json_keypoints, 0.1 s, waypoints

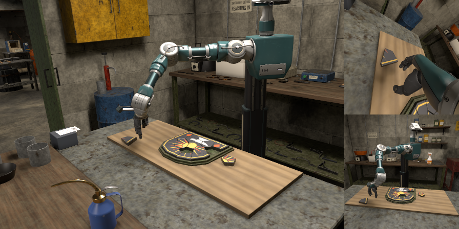R 185 -691 85, 1 1 -100, -98 -19 -1, 56, tips 15 11 124, 24 83 125, 7 82 125, -10 40 66, -21 39 59. Base. Camera 1536 -539 636, -95 2 -32, 4 100 -6
{"arm": {"points": [183.8, -692.2, 205.3, 222.2, -683.3, 85.7, 147.3, -698.1, 84.9], "thumb": [15.2, 11.0, 124.4], "index": [23.7, 82.5, 125.3], "middle": [6.8, 82.2, 125.4], "ring": [-9.8, 40.0, 65.8], "little": [-21.3, 38.7, 59.3]}, "base": [0.0, 0.0, 0.000]}

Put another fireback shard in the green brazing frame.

{"arm": {"points": [163.7, -713.9, 205.1, 200.6, -699.5, 85.4, 128.4, -727.2, 84.8], "thumb": [15.4, 10.7, 124.4], "index": [23.8, 83.0, 125.3], "little": [-20.6, 38.8, 58.9]}, "base": [-0.2, 0.0, -0.001]}
